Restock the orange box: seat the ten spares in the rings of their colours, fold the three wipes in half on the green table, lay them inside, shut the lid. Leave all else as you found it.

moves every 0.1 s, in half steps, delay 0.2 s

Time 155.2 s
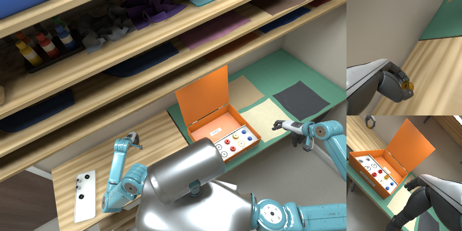C556 R606729356500600500444500583096t515488623i521606624m504606625e631689267 L411766381499600500504500400021t515473624i522437626m505436625e391745294

L603472513500530500500e508504571
L605472509501530498500e511502572
L605474505501530498500e518502573
L604476502499532497500e527504576
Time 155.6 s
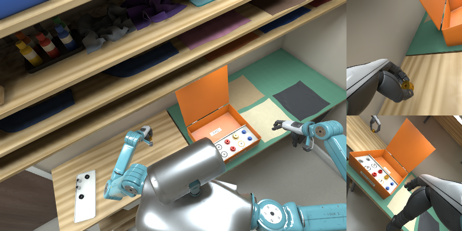C556 R606729356500600500444500583096t515488623i521606624m504606625e631689267 L433761385499600500481500402021t515473624i522437626m505436625e392745309

L605478500498532499500e536506576
L606484497500530500500
L607488490501528498500
L606490483499526497500
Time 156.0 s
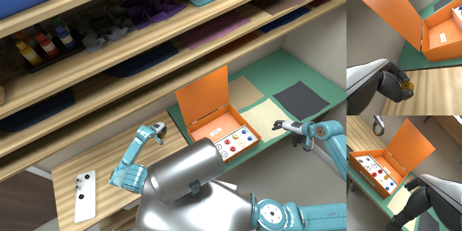C556 R606729356500600500444500583096t515488623i521606624m504606625e631689267 L455756385499600500460500409021t515473624i522437626m505436625e399747325

L604490478499526497500
L604492473501524498500
L604494471500524500500
L604496469500524500500
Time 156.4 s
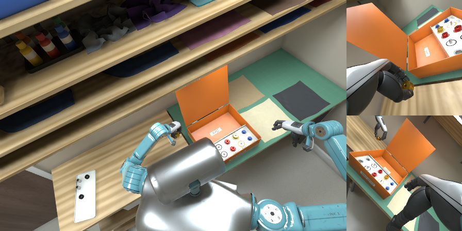C556 R606729356500600500444500583096t515488623i521606624m504606625e631689267 L477754381500600500443500418021t515473624i522437626m505436625e413749336

L604496473501522498500
L604498478501520498500
L605500485498514499500
L606500488498508499500
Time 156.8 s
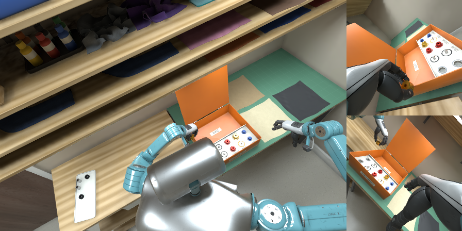C556 R606729356500600500444500583096t515488623i521606624m504606625e631689267 L499754376500600501430500428021t515473624i522437626m505436625e430750342

L607500490501504498500t504479494i498515495e574480530
L608502493501504498500e560462545
L607504495501504498500e554448553
L606506497499506497500e559444547
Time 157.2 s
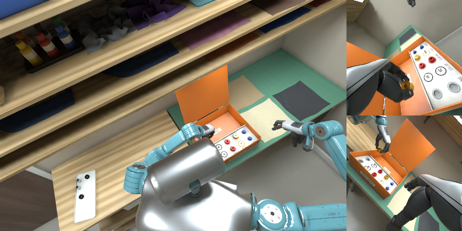C556 R606729356500600500444500583096t515488623i521606624m504606625e631689267 L521754373499600500426500433021t516473624i522437626m505436625e446746349

L606506497e570456525
L607508499499504497500e581468504
L606514497501504498500e579466499
L602522497501504498500e571454506
